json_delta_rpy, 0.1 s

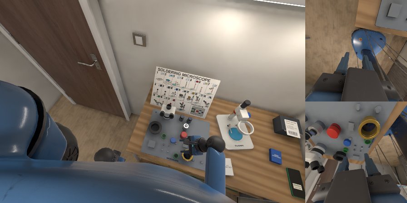R 329 -89 133, 3 49 -87, -92 -32 -21, 50. L 137 223 148, 5 0 -100, 0 -100 0, 42. Base. Camera 95 20 941, 49 15 -86, 30 -95 0

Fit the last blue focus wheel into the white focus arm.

{"right": {"grip": 0.54}, "base": {"forward": 0.0, "left": 4.7, "turn_left": 0.0}}
